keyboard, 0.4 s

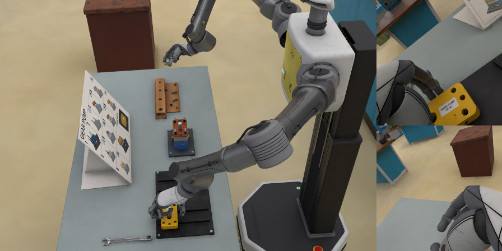R -145 1121 1708, -74 59 -33, -25 21 94, 9, tips 17 32 122, 18 69 124, 7 47 80, -11 44 71. L -107 1248 943, 0 100 0, 100 0 6, 70, tips 12 -8 134, 25 -94 135, 7 -94 135, -11 -43 71. Base. Camera 1279, -2 66 75, 100 3 0

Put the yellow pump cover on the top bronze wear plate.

R> x1 L> x15 thumb 1 -5 0 index 0 6 0 middle 0 6 0
